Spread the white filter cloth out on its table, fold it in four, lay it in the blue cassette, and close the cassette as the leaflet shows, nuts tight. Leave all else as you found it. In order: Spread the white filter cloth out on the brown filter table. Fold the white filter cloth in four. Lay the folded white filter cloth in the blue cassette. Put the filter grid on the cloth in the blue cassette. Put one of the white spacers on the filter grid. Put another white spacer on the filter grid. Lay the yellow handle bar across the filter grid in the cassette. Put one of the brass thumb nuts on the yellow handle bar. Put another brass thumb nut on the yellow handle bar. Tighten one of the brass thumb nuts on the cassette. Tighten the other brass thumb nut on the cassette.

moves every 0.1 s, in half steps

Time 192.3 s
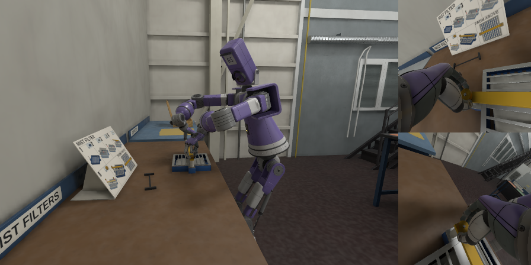C511 R483592597501600500574499567028t515525624i524568626m506568625r490540566e497517636 L489592530500600500581500558028t516475624i523432626m506432625r490460566e527531472

R499502498500532500500t504531489i498487495m499487494r500500497 L501502502500532500500t503469488i498514495m500512494r500500497
R499500498500552500500t505542481i497480493m499481491 L500500500500552500500t505458481i497521492m499519491
R500500500500576500500t505539482i497480493r500500497 L500500500500576500500t504466486i498518494m499516493r500500497
R503500501500594500500t505539481i497477492m500479491r500500497e513508548 L499500498502594499500t503471489i498516495m500514495r500500497e567462438
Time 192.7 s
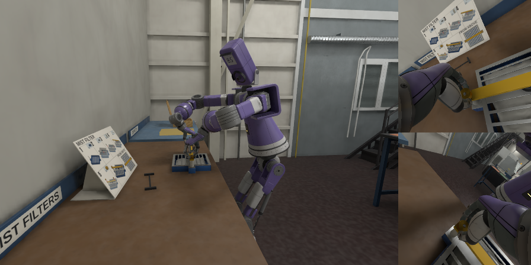C511 R482592597501600500593499538023t515529623i523567625m506567624r490540563e498519639 L489592530500600499596500527022t516471623i523434625m505434624r490460563e533527465

R503500501500604500500 L499498498502606499500t502467486i498517494m501515494
R500500500500602500500t505538482i498479493m499481492r500500497 L500500500502604499500t502465484i497518494m501516493r500500497
R500500500500598500500t505535485i497483494m498484493e530502570 L502500499502598499500e544462471
R500500500500588500500t504531487i497485495m499485494r500501497 L500500500503588501500t502467486i498517495m500515494r500499497e517452489
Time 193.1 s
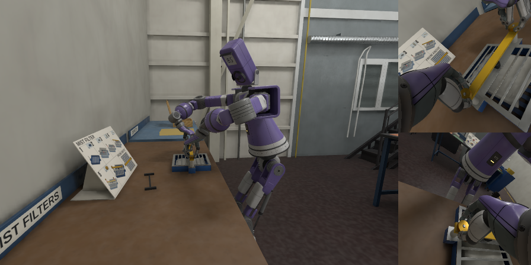C511 R482592597501600500594500467022t514529624i525566625m505565624r490540559e502520652 L489592530501600499590499457022t516471623i523434625m506434624r490460559e545519456

R503500501498578501500t504525491i497488496m500489496 L500500500503580501500t502470487i498516494m500514494
R502500499498568501500t503523492m501490496r500501498 L500500500501568502500t502471488i498515495m500513495r500499498
R502500499499560498500t503522493i498489497m500491497r500501499e531494549 L498500501500562500500t501473490i498513496m500512495r500499499
R500500500499556498500t503522493i498490497 L497500499500558500500t501474490r500499499e484490509
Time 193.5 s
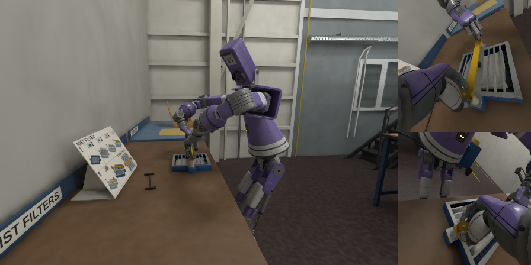C511 R483592597501600500567500425023t514527624i525566625m506566624r490542557e509519664 L489592530500600500558499419023t516472623i524434625m506434624r490458557e543510457

R500500500500562500500m500492497r500501499 L497500499500562500500t501475491i498512496m500511496r500499499e491530505
R502502499501570502500t504521493 L498500501500570500500r500499499e489554506
R502500499500576500500t504525492i497489497m500490497 L498500501500578500500
R500502500500578500500t505527490i497488496m500489496 L498500501502580499500
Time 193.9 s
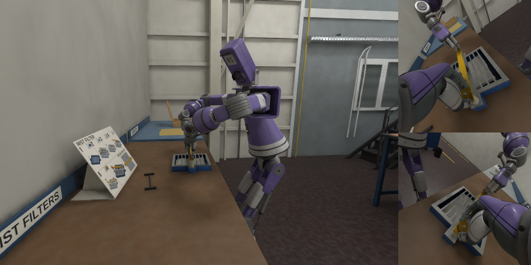C511 R483592597500600500524500403023t514527624i524565625m506566624r490543556e516517673 L489592529500600499514499401023t516472623i524434625m506434624r490457556e540517459

R501502502500578500500t505529489i497487496e531470531 L498498501502580499500t501473490i498514496m500512496
R500502500501576502500t505528490 L498500501500578500500t501471489m500513495
R502502499500570500500e514470513 L499500503500572500500
R502502499500560500500 L499500503499562498500
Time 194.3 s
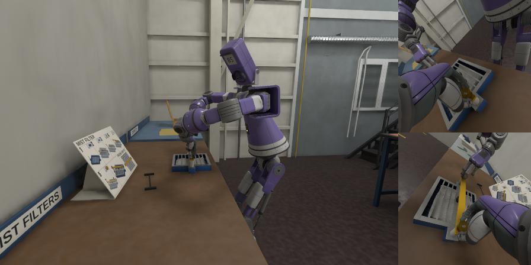C511 R483592597500600501472501404023t514528624i524566625m506566625r490543556e521511678 L489592529500600501462500407023t517472623i524433625m506434625r490457556e531521466

R502502499499560498500 L501500502499560498500t500473489m500512495e459502541
R502502499500564500500t505526491i498488496 L501498502497566499500
R502502499500572500500 L501500502498574501500t499474490m500511495
R502502499501580502500t506525492i498489497m500490496 L501500502498580501500
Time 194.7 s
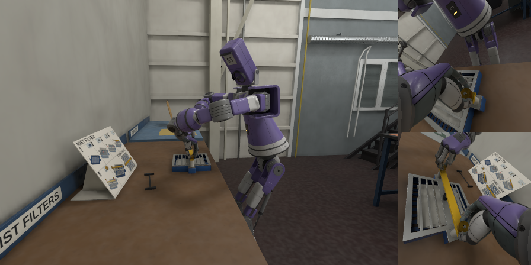C511 R483592597501600500434500425023t513528624i524565625m506566625r490543556e523514680 L489592529500600500425500434023t517472623i524433625m506434624r490457556e523522474

R500502500501590502500 L501500502499590498500e454496562
R499502498500600500500 L501500502497600499500e452484570
R499502498500608500500 L501500502497608499500
R499500498503608501500t506523492e434536422 L501500502498608501500e467484559
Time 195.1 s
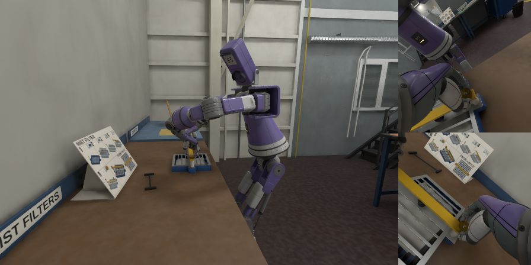C511 R483592597501600499402500483023t513528624i524566625m506566625r490543556e518523674 L488592530500600501400500494023t516471623i524434625m506434624r490457556e514520487

R499502498504608500500 L501500502497608499500
R499502498504602500500 L501500502497602499500
R499500498503570501500t506524492e465526437 L501498502497570499500
R501500497503532501500 L501498502498532501500
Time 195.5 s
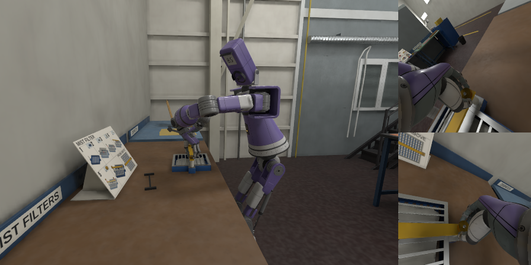C511 R483592597500600500411500546023t514528624i524566625m506567625r490543556e508530659 L488592530501600500417500556023t516471623i524433625m506434624r490457556e511518494

hold
hold
R500500500501494497500t505519494i498490497m500491497 L500500500500496500500t499478492i498512496m500510496
R500500500501488497500t502508498i499496499m500496499 L500500500500488500500t499492498i499505499m500504499
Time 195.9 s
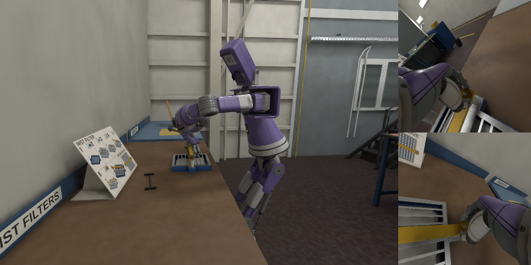C511 R483592597500600500412500548023t514528624i524566625m506567625r490543556e507530658 L488592530500600500419500558023t516471623i524433625m506433624r490457556e511518494

R501500502502474499500t500499500i500501500m500501500 L500500500500472500500t500501500i500499500m500499500e503500496
R500502500502456499500i500501500m500501500 L502500499498456501500i500499500
R500502500500428500500t499498500i500501500m500502500 L500500500498430501500t501501500i500498500m500499500
R501502502500408500500t500498500i500502500m500502500e550468575 L502500499500408500500t501502500i500498500m500498500e516514462
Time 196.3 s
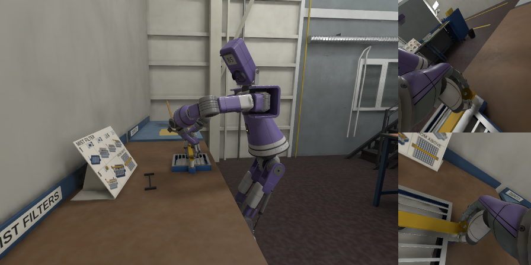C511 R483592596500600500402500520028t514526624i524569625m505569625r490543556e511527665 L489592530500600500405500531028t515474624i525431625m506431625r490457556e512519492

R500500504500396500500t500494500i500505500m500504500r500500501 L501500497500394500500t501505500i500495500m500495500r500500501
R499498503500394500500t500492500i500506500m501507500r500499505 L501500497500394500500t500508500i499494500m500493500r500501505
R500498504499396498500t501494500m501505500e550462554 L500500496500396500500t499506500i499496500m501496500e540506435
R500500504499402498500m501502500r500499505 L501500497502402499500r500501505
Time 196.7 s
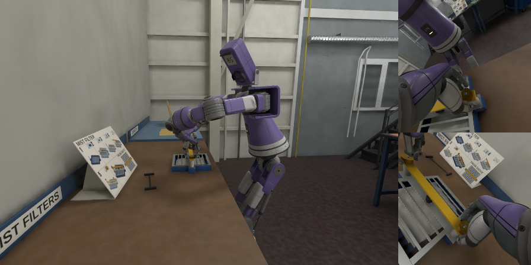C511 R484592597500600501414501449041t514519624i524575625m506576625r490542560e522520679 L489592530500600499409500459040t516481624i524425625m506425625r490458560e518521481

R497500504497416499500r500499505e509450509 L501500497502416499500t499501501r500501505
R496498500497434499500r500499505 L501500497502434499500r500501505
R500498500497444499500 L500498500501446502500
R498500501500446500500 L502500499500448500500m500500501r500501502e533492464
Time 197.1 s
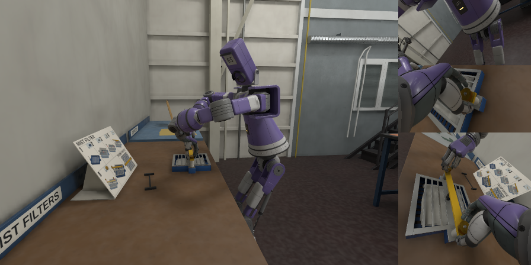C511 R484592597501600500450500413043t515518624i524576625m507575625r490540565e522510679 L489592530501600500441500419042t515482625i524425625m507425625r490459565e526521471

R496500502501448502500e491496491 L502500499500448500500
R496500500500446500500e494530497 L500500500500444500500
R500502500499444498500e498550501 L500500500501444502500
R500500500499440498500e492552493 L502500499501442502500
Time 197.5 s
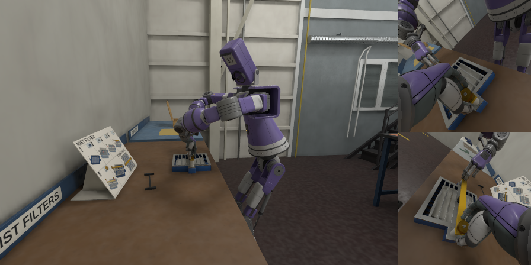C511 R483592597500600500486500401042t515518624i524575625m507575625r490540566e520514677 L489592530501600499476500403041t515482625i524425625m507425626r490460566e533519464

R501500502500424500500 L501498497501426502500
R500502500500408500500 L502502499500410500500e543468470
R499498498498414501500 L500500500500416500500
R499498498497426499500 L501500502502428499500
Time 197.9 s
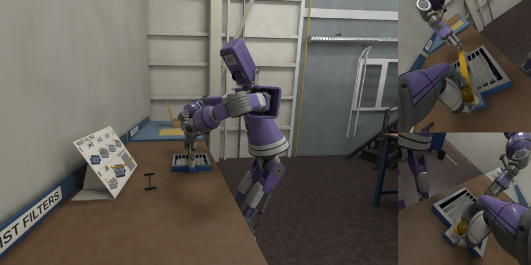C511 R483592597500600500541500409042t515518624i524575625m507575625r490540566e514520671 L489592529500600499531499405041t515482625i524425625m507425626r490460566e541513458

R500502500500436500500 L504500503502436499500e522496486
R499500498500436500500 L504498503500436500500e529526482
R499500498503434501500 L503500501500434500500e530554484
R499500498501430502500 L497500499501428502500e526564490
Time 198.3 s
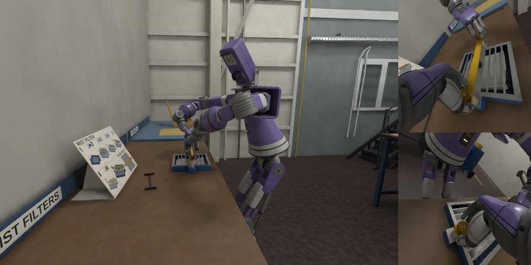C511 R483592597501600499578499437042t515518624i524575625m507575625r490540566e507522661 L490592530501600500570499428041t515482625i524425625m507425626r490460566e546517455

R500502500500420500500 L496502497498418501500
R498500501500408500500e464494426 L497498499499406503500
R499502498502424499500 L498498501499422503500
R499500498503462501500 L498498501501460502500
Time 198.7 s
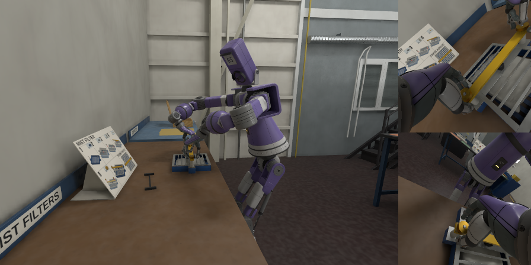C511 R483592597501600499599499489042t515518624i524575625m507575625r490540566e501522648 L489592530500600500598500478041t515482625i524425625m507425626r490460566e545527457

L498500501
hold
hold
hold
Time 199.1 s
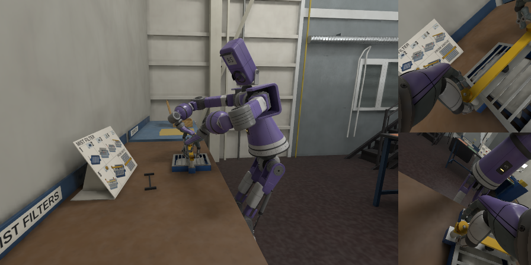C511 R483592597501600500600499494042t515518624i524575625m507575625r490540566e501522647 L489592530500600500599500483041t515482625i524425625m507425626r490460566e544527457

R500500500500504500500t500503500i500497500m500497500 L500500500498504501500t500496500i500503500m500504500
R500500500500508500500t500508500i500491500m500491500 L500500500500508500500t500490500i500509500m500506500
R500500500500510500500t500503500i500498500m500498500 L500500500500510500500t500494500i500510500m500506500
R500500500500510500500t501517496i499492498m499492497r500500498 L500500500500510500500t500495500i500505500m500506500
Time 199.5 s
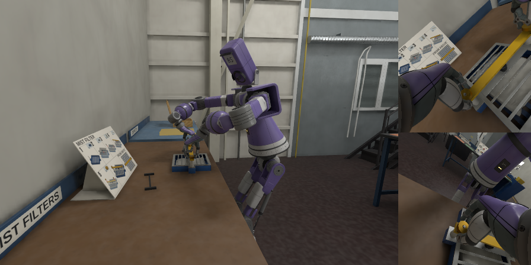C511 R483592597501600500599499489032t515523624i524570625m506570625r490540566e501522648 L489592530500600500598500478028t515475625i524433626m506431626r490460566e545527457

R500500500500512500500t500502500i500496500m500496500r500500501 L500500500500512500500t500496499m500502499
R500500500500518500500t500496501r500500501 L500500500500516500500t502481495i499507498m499508497r500500498
R500500500500534500500t501508498i500497499m500498499r500500501 L502500499500534500500t503469488i498514495m499514494r500500497
R501502502500552500500t503528491i498489496m499490495r500500497e518498540 L499500498500552500500t503465485i497517494m499516493r500500497
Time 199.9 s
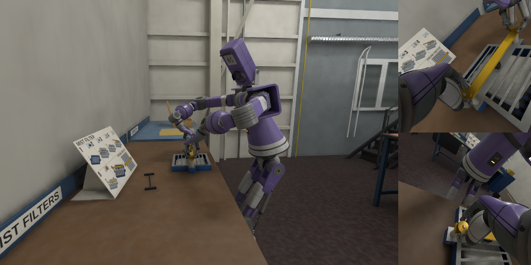C511 R483592597501600500596499471026t515526624i524567625m506567625r490540566e502522651 L489592530500600500592500461023t516471624i524433625m506432625r490460564e546526456

R499500503500566500500t505541482i497481493m499482491 L499500498500566500500i497519494m500518493r500500497
R501500502500570500500t506540482i497481493r500500497 L499500498500572500500t503464484i497520493m500519492r500500497e500462496
R501500502500572500500t507540481i497478492m499480491r500500497 L499500498500572500500t502465485m500518493r500500497
R503500501500572500500t507540481r500500497 L497500499500572500500t501469487i498517494m499516493r500500497
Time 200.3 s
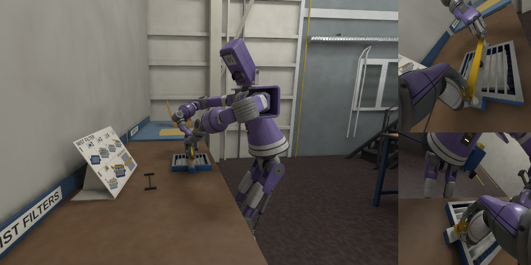C511 R483592597501600500570500429023t513528623i523566625m504566624r490541562e508522661 L489592530500600499562500422023t517471624i523434625m506433625r490460560e547519455

R503500501498572501500t507539482m500480492r500500497e537492555 L497500499500570500500t500472489i499515495m499514494r500499497
R503500501498570501500t506536484i498480493m501483493r500500497 L496500497500570500500t499476492i499513497m500512496r500499497e478514514
R503500501500578500500t506533486i498482494m502486494 L497500499500580500500t499478493i499512497m500511497e474536519
R501500502500590500500t506530489i498484495m501487495r500501497 L497500499502592499500t498480494i498511497m500510497r500499498
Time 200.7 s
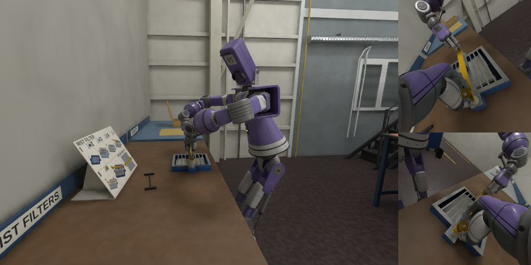C511 R483592597500600500525500403023t513528623i524566625m505565624r490541558e515520672 L489592529500600499514500401023t516472624i524434626m506433626r490459557e542521457

R501500502500592500500t506527491i498485496m501488496e540472544 L498500501502594499500t498482494i498510497m500509496
R504500503500582500500t505525491i498486496m500489496 L498500501502582499500t498484495i498509497m500508497r500498499
R504502500500570500500t504523492i498486496m500489496r500501499 L498500501499570498500t498485495
R504502500500566500500t504521493i498487496m500490496e521498518 L498500501499568498500t499481494i499510497m500509497
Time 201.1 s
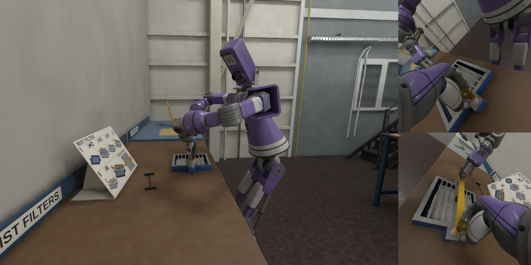C511 R483592597500600501469500405023t513528624i524566625m506565625r490542556e522514679 L489592529500600500459500409024t515472624i523434625m506433625r490457556e533525465

R506502499499566498500t504519494i498489496m500491496r499502499e524528519 L496500502498568501500t500475491i499513496m500512495
R506502499500568500500t504518495i498489497m500492497e526552518 L497498504500570500500t500471489i498515495m499514494
R504502498500572500500t505520494m500491497e519562510 L499498503499572498500t500470488m499515494
R502502499501586502500t506526491i498487496m500488495e507564496 L499498503497586499500
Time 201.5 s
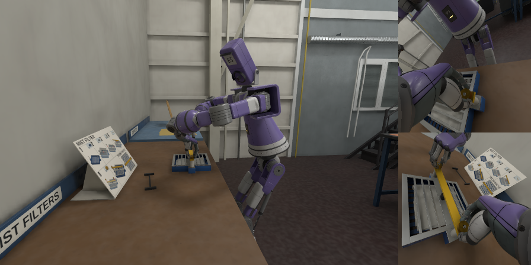C511 R483592597501600500428501431024t513527624i524566625m505566625r489544555e526522682 L489592529501600500421501439023t515472624i524434625m506433625r490457556e524526474

R500500500501596502500t507528490i497486496m500486495 L500498504498596501500i498515495e448484567
R500498500499574503500t507530488i497485495m500485494 L500498504500574500500t500472489
Rt507531488i497484495 Lt500473490i498514496m500513495
Lt499475491i498513496m500512495
